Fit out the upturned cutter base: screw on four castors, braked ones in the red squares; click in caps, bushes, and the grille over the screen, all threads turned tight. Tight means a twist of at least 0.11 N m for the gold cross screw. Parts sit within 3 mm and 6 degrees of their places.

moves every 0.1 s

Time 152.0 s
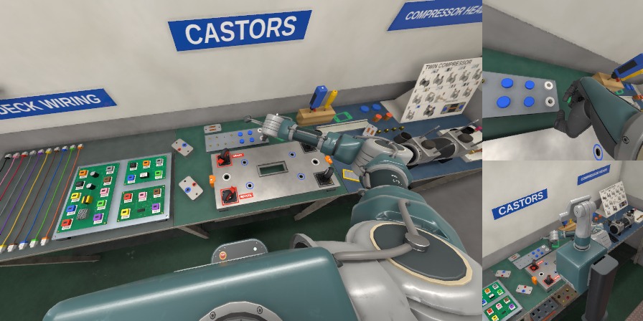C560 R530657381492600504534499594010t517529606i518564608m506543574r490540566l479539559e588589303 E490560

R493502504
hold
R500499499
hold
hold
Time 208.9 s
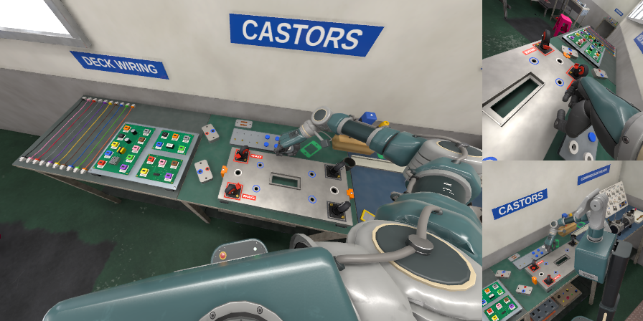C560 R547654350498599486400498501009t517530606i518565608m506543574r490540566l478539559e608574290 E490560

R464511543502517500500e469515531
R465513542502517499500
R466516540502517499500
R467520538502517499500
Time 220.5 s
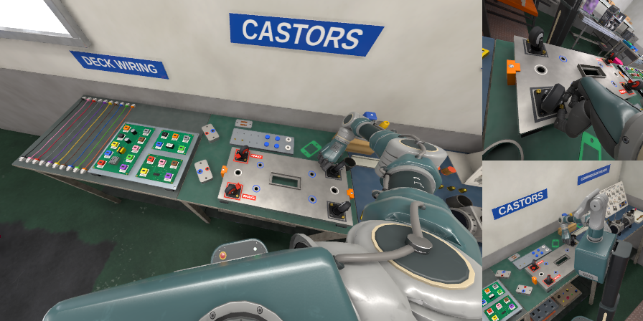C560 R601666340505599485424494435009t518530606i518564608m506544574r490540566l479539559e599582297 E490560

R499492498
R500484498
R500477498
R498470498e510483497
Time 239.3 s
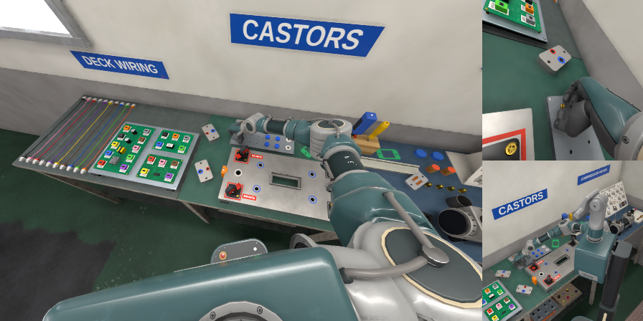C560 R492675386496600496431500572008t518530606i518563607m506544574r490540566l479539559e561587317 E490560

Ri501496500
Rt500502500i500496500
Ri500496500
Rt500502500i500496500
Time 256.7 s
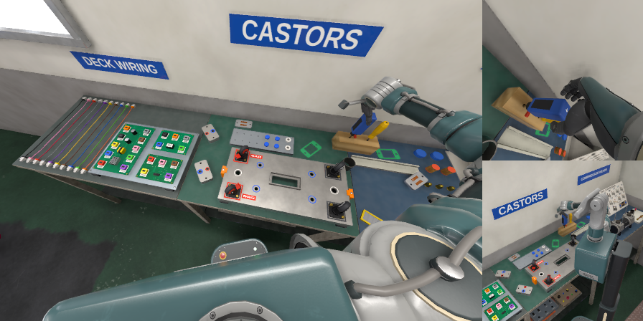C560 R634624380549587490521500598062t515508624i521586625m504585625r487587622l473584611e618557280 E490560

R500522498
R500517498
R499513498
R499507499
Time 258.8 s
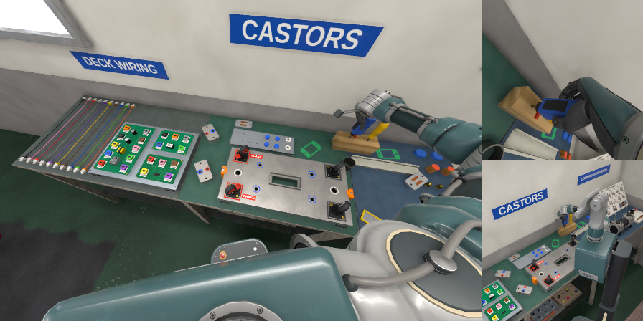C560 R634633380549587490520500598038t516520624i521573625m504573626r487572622l472590609e617560282 E490560

Rt504543483i499478494m500488496r501493498l500498501
Rr501492498
Rt503542482i499476492m500486495l500498501
hold
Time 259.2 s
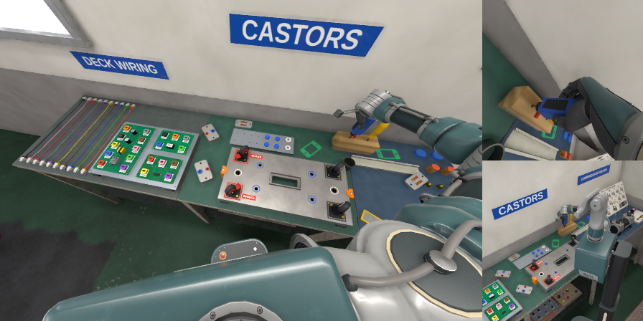C560 R634633380549587490520500598035t517522624i521573625m503572625r488571622l472588610e617560282 E490560

Rl501500500
hold
R500498499
R500496499
R500490498
R499483498
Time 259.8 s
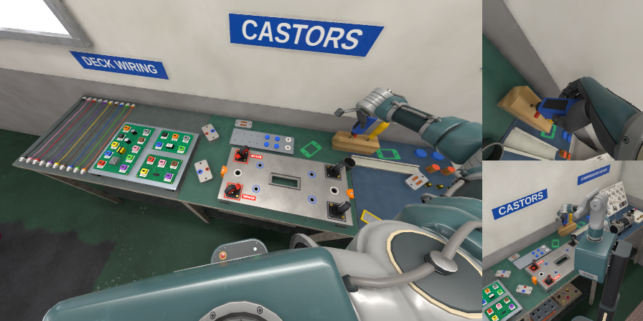C560 R634632380549587490520500598035t517522624i521573625m503572625r488571622l473588610e617559281 E490560

R499476498t501541482m501486495
R499472499
R499468499
R498467499e500492503
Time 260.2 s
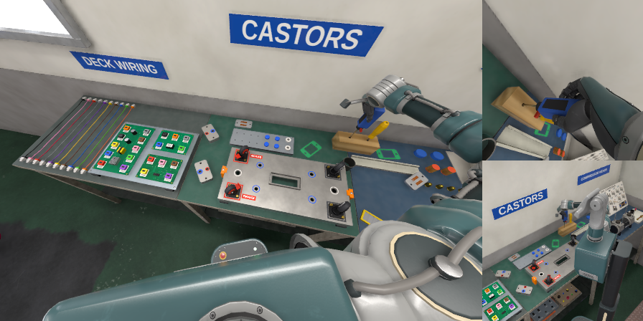C560 R634620380548587490520500598035t517522624i521573625m504572625r488571622l473588610e618557279 E490560

R494468500500499500500
R488471500500498500500
R476476501500496500500
R467480502500495500500
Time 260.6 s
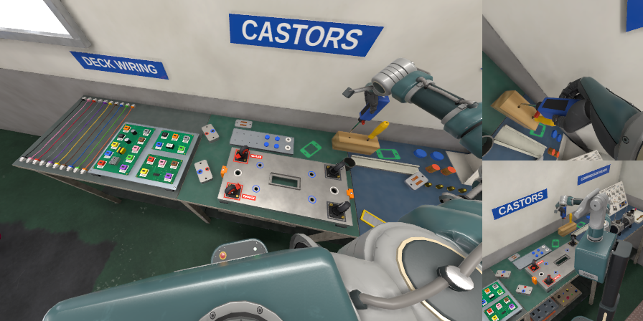C560 R628609380549587492516500599035t517522624i521573625m504572625r488571622l473588610e619554277 E490560

R456485504500493500500
R449489505500492500500
R445492505500491500500t500541483i500475493
R445494505500491500500e490500520
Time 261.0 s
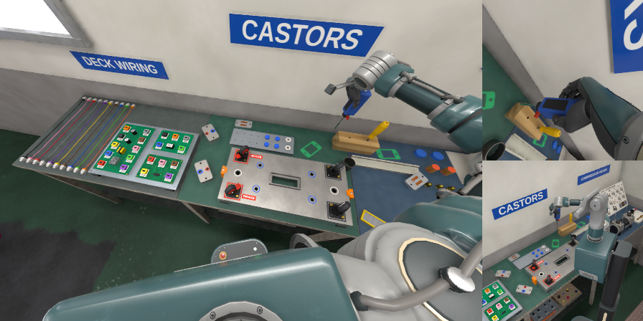C560 R607605383549587498505500600036t517522624i521573625m504572625r488571622l473588610e617554281 E490560

R445496505500491500500
R445498505500491500500
R445501504499491500500
R445502505499491500500
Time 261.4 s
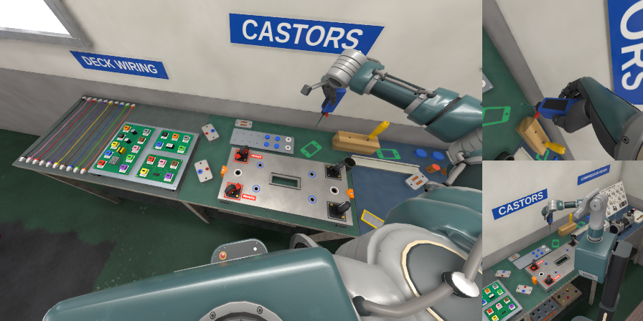C560 R585605385549587503492501600036t516522624i522573625m504572625r488571622l473588610e613554288 E490560

R446504505500491500500
R447505505500491500500e479505527
R452506504500492500500e479502526
R459505503500493500500
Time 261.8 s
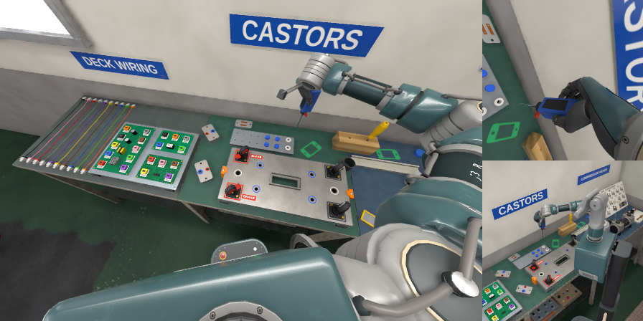C560 R564607388549587509480501598036t516522624i522573625m504572625r488571622l473588610e606556298 E490560

R471505502500495500500
R482503501500497500500t499541483
R492501499
hold
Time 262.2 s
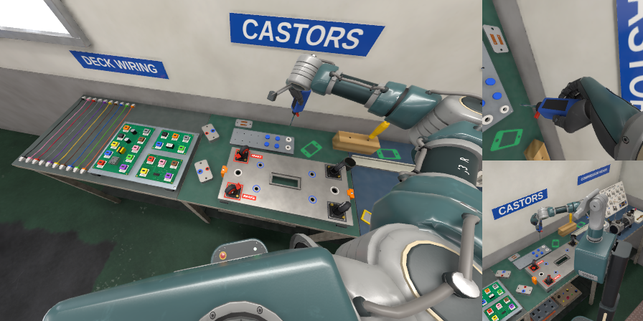C560 R558608388549587511476501597036t516522624i522573625m504572625r488572622l473588610e603557302 E490560

R500499498
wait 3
R501499499
hold
R501499499
hold
hold
B500503499
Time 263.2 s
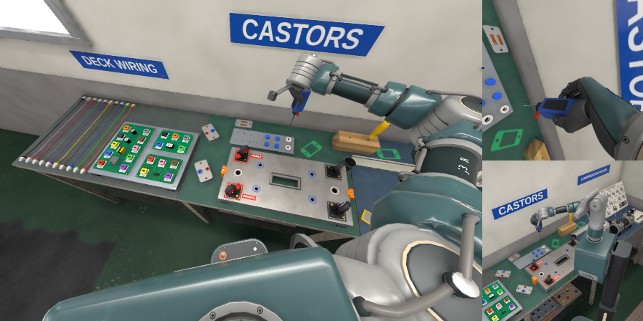C560 R558608389549587511476501597036t516522624i522573625m504572625r488572622l473588610e603557302 E490560

B498509495
B496520489
B494531483
B493541477
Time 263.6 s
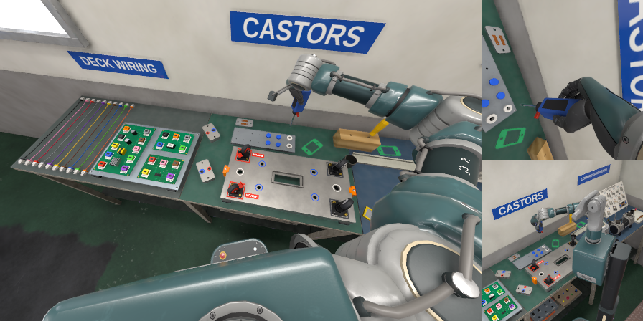C561 R558609387548587510476502597036t515522624i522573625m504572625r488572622l473588610e603556299 E490560

B494550472
B493557468
B492563468
B490566466
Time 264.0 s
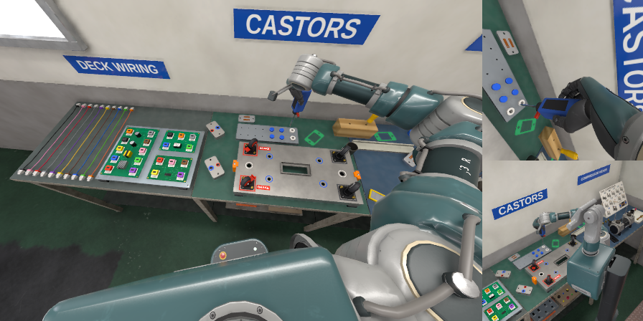C560 R558608388549587511476501597036t515522624i522573625m504572625r488572622l473588610e604557301 E490560

B489569463
B488569461
B488570461
B489569463
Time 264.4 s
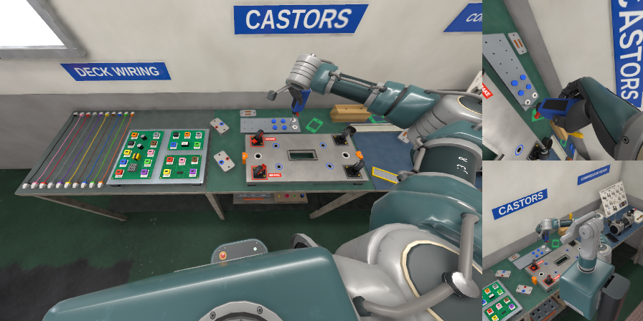C560 R556608390548587511476501597036t515522624i522573625m504572625r488572622l473588610e599557305 E490560

B489566465
B490561467
B491554470
R502499498 B492546474
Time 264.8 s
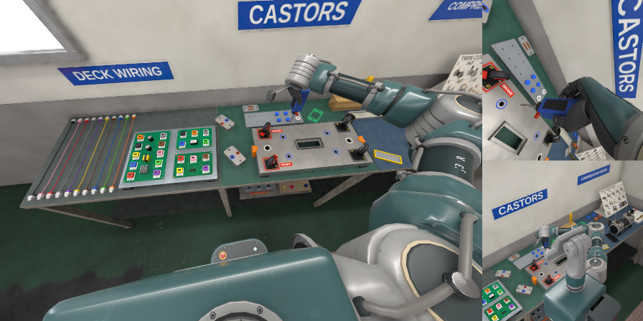C560 R557608390549587511476501597036t515522624i522573625m504572625r488572622l473588610e601557305 E490560

B493537479
B495528484
B497518490
hold
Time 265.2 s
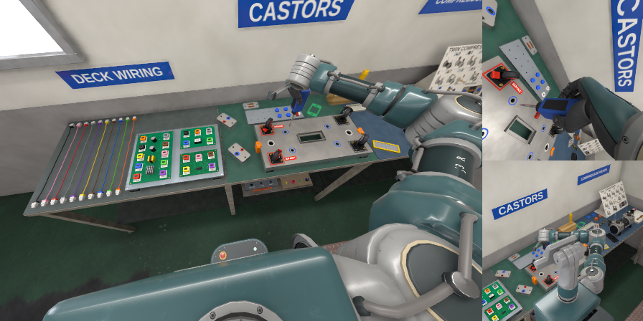C560 R557608390549587511476501597036t515522624i522573625m504572625r488572622l473588610e601557305 E490560

hold
hold
hold
hold
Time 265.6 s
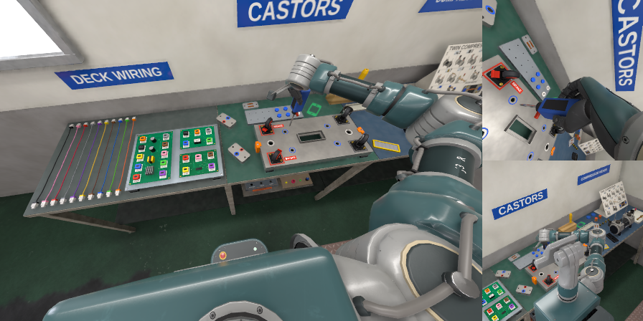C560 R557609390548587511476501597036t515522624i522573625m504572625r488572622l473588610e599557304 E490560

hold
hold
hold
hold
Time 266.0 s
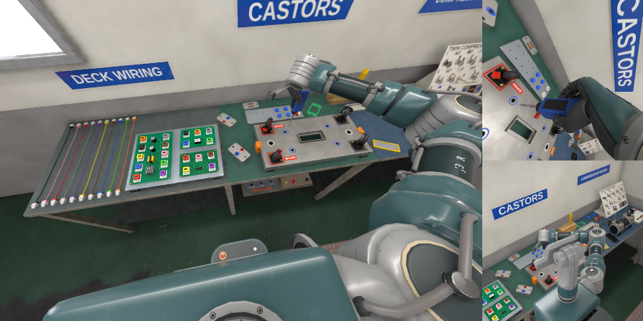C560 R556608390549587511476501597036t515522624i522573625m504572625r488572622l473588610e600557304 E490560

R494494499500499500500
R488490500500498500500
R478486501500497500500
R470485502500496499500
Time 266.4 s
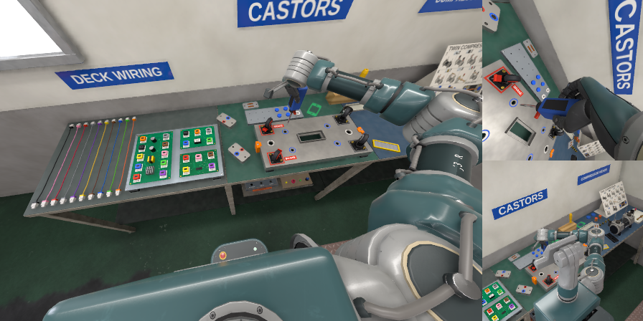C560 R552606390548587512474502597036t515522624i522573625m504572625r488572622l473588610e598556306 E490560

R465488503500495500500
R465496503500495500500
R473508501500496500500m502486496r500491497
R481518500500497500500
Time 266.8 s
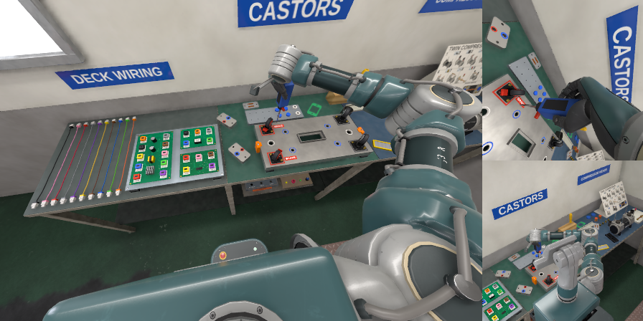C560 R539604392547587515468502595036t515522624i522573625m504572625r487572622l473588610e591557312 E490560

R491525499e493509504
R496526499r500492498e496507502
R499523498
R499517498
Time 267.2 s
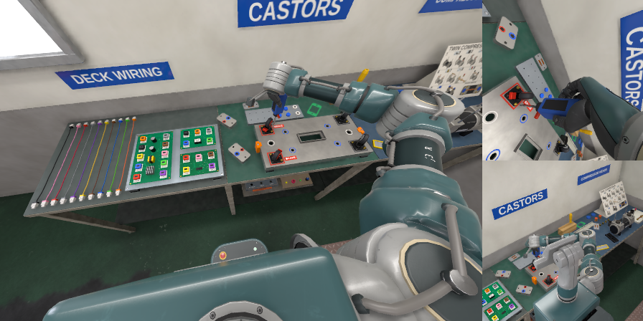C560 R537615392547587515467502594036t515522624i522572625m506572626r487572622l473588610e589560313 E490560

R499511498
R499506499
hold
hold
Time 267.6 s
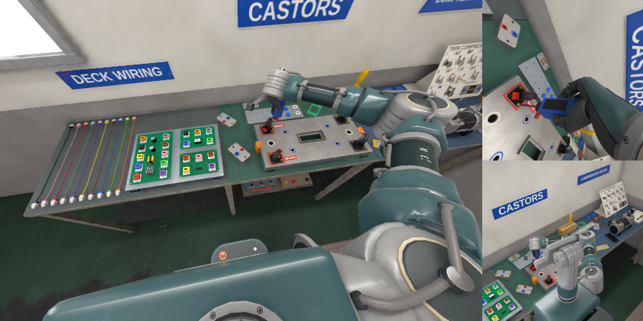C560 R537619392547587515467502594036t515522624i522572625m506572626r487572622l473588610e589562313 E490560

hold
hold
hold
R498497498
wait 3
R499499499t502541483m499486496
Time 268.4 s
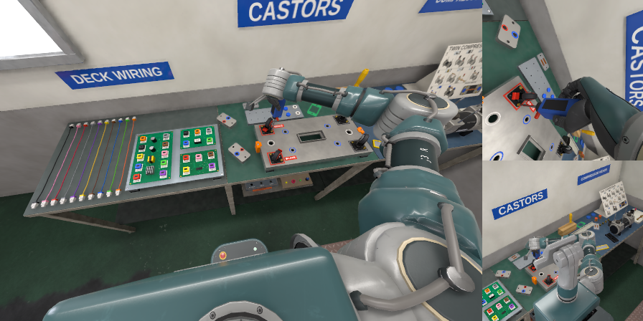C560 R537618392547587515467502594036t515522624i522572625m506572626r487572622l473588610e589562313 E490560

R499500499501500500500
R499502498
R499504498
R499506498
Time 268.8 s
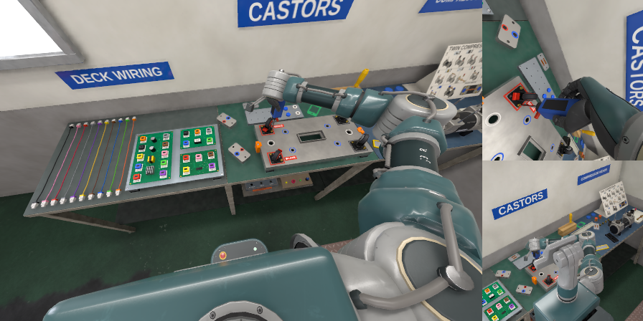C560 R537620392547587516467501594036t515522624i522572625m504572626r487572622l473588610e589563312 E490560

R499507499501500499500
R499507498
R500510498
R500510498
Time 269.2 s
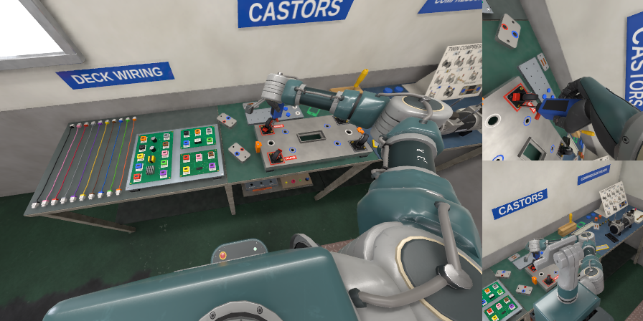C560 R537621393547586517466500594036t514522624i522572625m504572626r487572622l473588610e589564313 E490560

R501511498
hold
R502511497498500500500
R502511497t507542483i499477493m501486495
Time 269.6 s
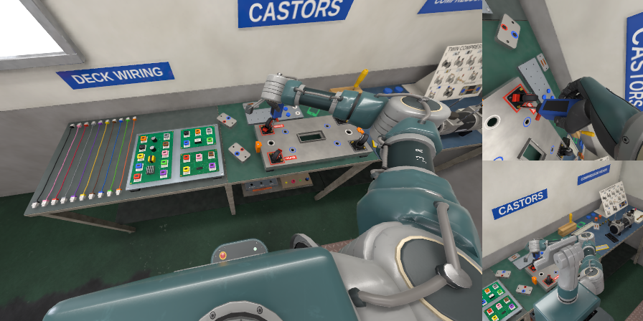C560 R537621394547586518466499594036t512521624i521571625m504572626r487573622l473588610e589564314 E490560

Rt508543482m500486495r501493498
hold
hold
R502511497
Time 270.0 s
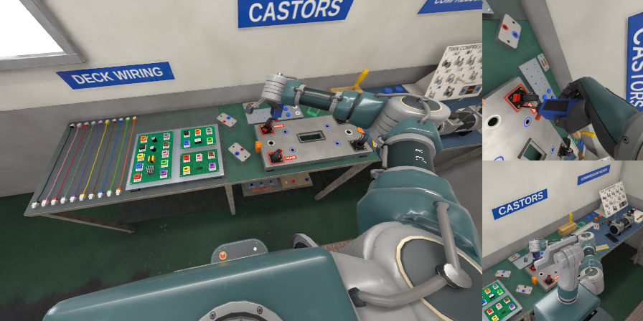C560 R537621394547587517466500594036t512521624i521572625m503572625r487573622l473588610e588564314 E490560

hold
hold
R502511497
hold
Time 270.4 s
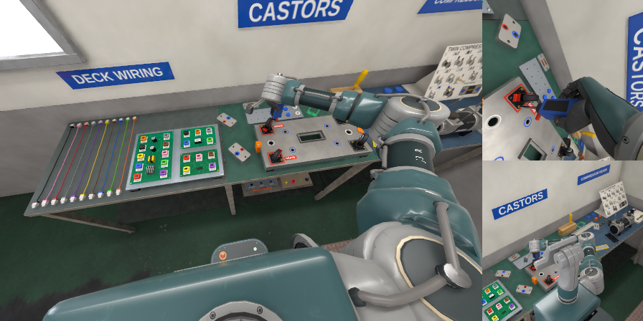C560 R537622394547587517466500594036t512521624i521571625m503572625r487573622l473588610e588564314 E490560

R502511496
R502511496
hold
R502511497
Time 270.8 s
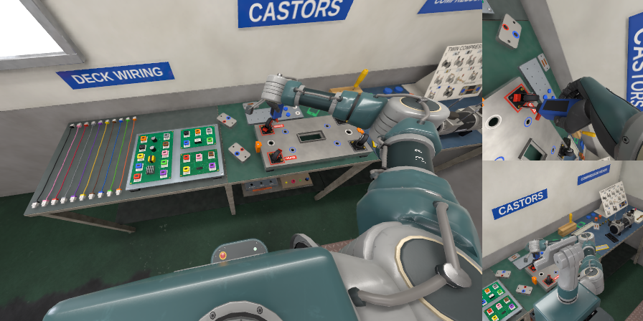C560 R537622394547587517466500594036t512521624i521572625m503572625r487573622l473588610e588564314 E490560

R502511497
hold
hold
hold
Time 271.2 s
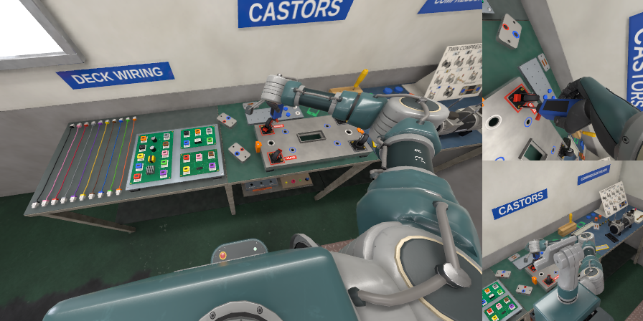C560 R537622394547587517466500594036t511521624i521571625m503573625r487574622l473588610e588565314 E490560

Ri499478493r501494499
hold
Rt513545482i499482495m501487497r500494499
hold
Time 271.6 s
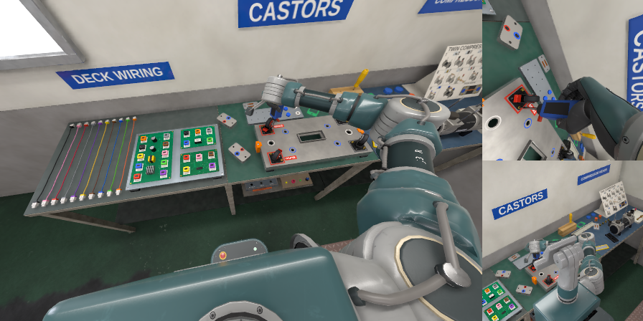C560 R536623394547586519464499593035t506519624i521568624m504572624r488575621l473588610e589565313 E490560

Rt517546481m500488497
hold
R503506496498501499500
R503504496498499499500t518546481
R503500495498496500500
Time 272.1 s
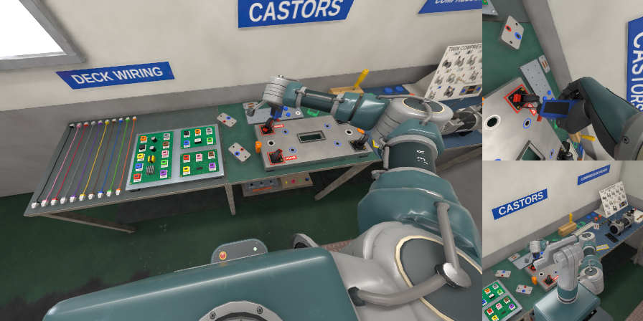C560 R537622393546586520462499592036t507520624i521569624m504572625r488575621l473588610e590564312 E490560

R503496495498494500500
R503494495499491500500t517546480
R502494495499489499500
R501494496500489499500t513544480i499479493
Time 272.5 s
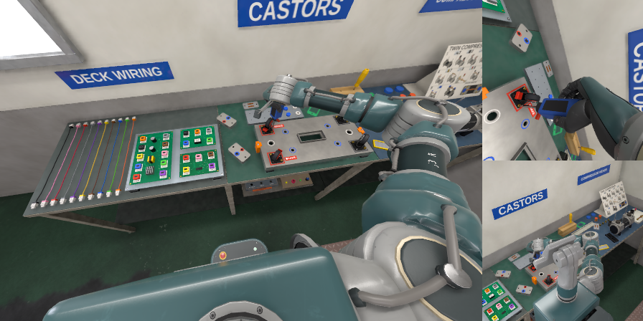C560 R537621392543587525448501586036t514522624i522572625m504573626r488574621l473588610e594563308 E490560

R500494497501491500500
R500494497501493500500t508542481i498476492m500485495r500494499
R499494497501494500500
R499494498501495500500t505541482i499474492
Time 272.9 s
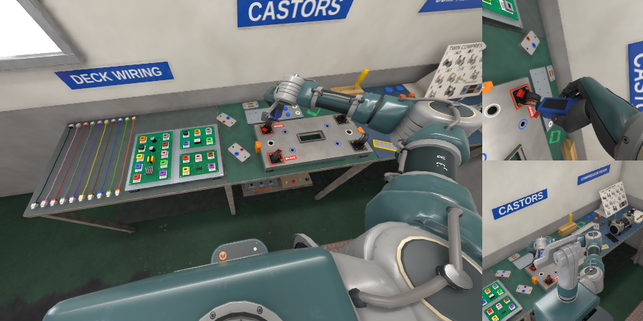C560 R538621391540587530438502578035t519523624i521573625m504573626r487572621l473588610e597562306 E490560

R498494498501495501500
R498494498501494501500t502541482r500495499
R498495498501494500500
R501501497500494500500
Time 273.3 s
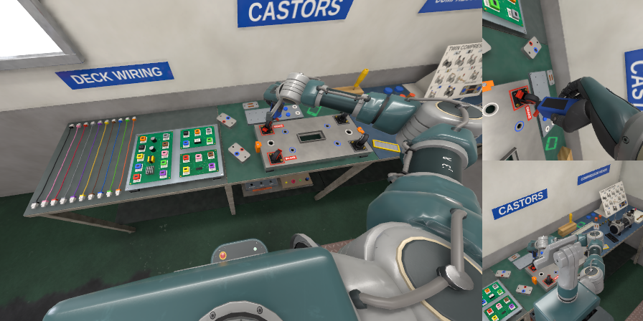C560 R537620392537586534431501573035t521523624i522573625m504572626r487570621l473588610e598561305 E490560

R501500498500494500500t499541482
R501499498500495500500
R499499497500496500500t498541482e502495499
hold
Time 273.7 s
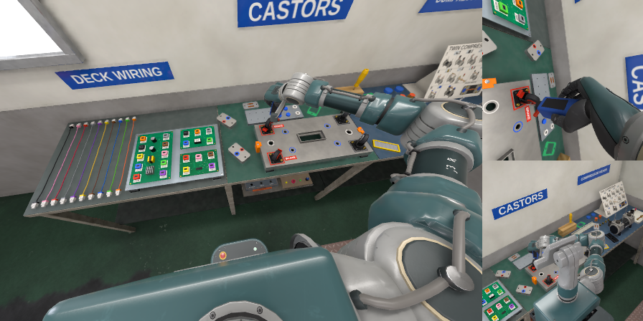C560 R538620391534587536426501568035t519523624i522573625m504572626r487571621l473588610e600560304 E490560

R499498498
Rt498541482r501495499
hold
hold
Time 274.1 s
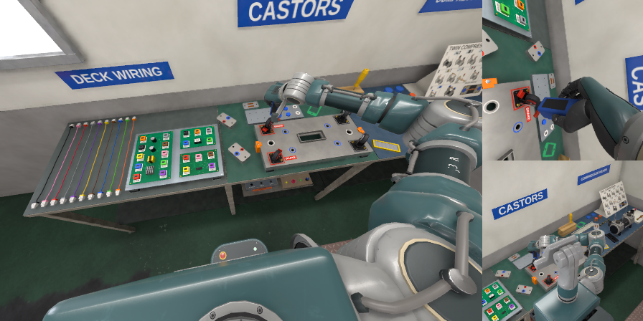C560 R538620391534587536426501567035t518522624i522573625m504572626r487571622l473588610e600559304 E490560

Rt498541482
R499497498
R499495498
R499488499t498541482i499475492
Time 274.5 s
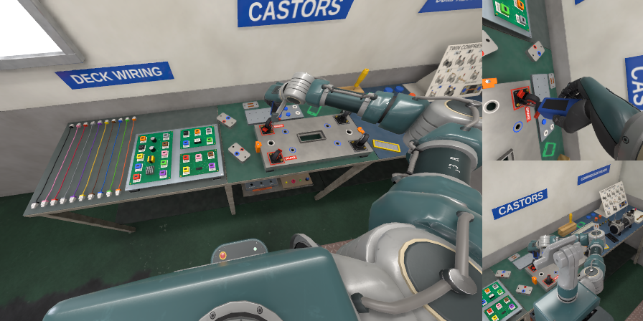C560 R538619391534587536426501567035t516522624i522573625m504573626r487572622l473588610e600559304 E490560

R499481499
R498473499
R498468499
R495468500501503500500
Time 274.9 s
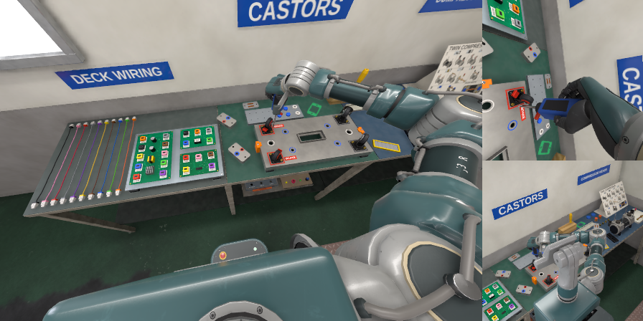C560 R538610391534587536426501567036t513522624i522572625m504573626r487573622l473588610e601556303 E490560

R492473503501506500500
R487481506501510499500
R484488509501515499500
R480494511501518500500
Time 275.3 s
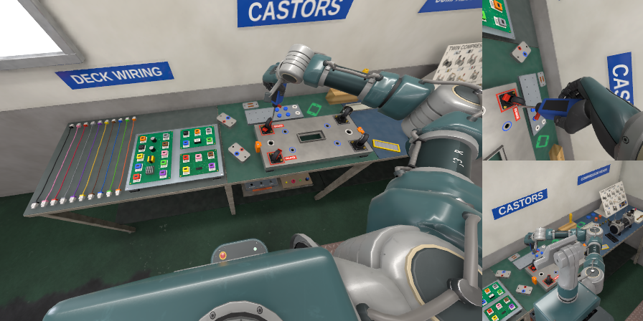C560 R534602394539586532436500577036t513522624i522572625m504573626r487574622l473588610e595554309 E490560

R479496512502519500500e469500524
R480500511502518500500e469499522
R482503510502516500500
R486510507501513499500
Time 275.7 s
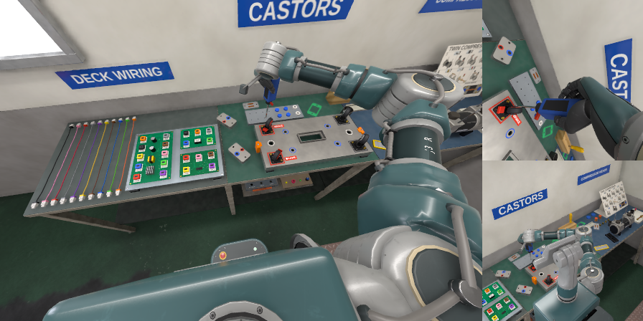C560 R527602398545586523457498590036t513522624i522572625m504573626r487574622l473588610e583554317 E490560

R490516505501510499500
R494522502501506499500
R497526500
R499525499
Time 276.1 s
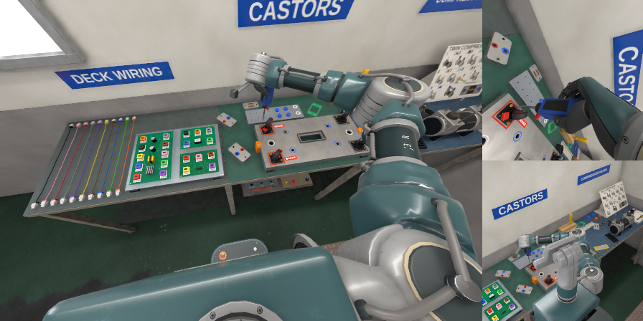C560 R524611400548586519467498594036t513522624i522572625m504573626r487574622l473588610e577559320 E490560

R499522498
R498515498
R499509498
R499503499
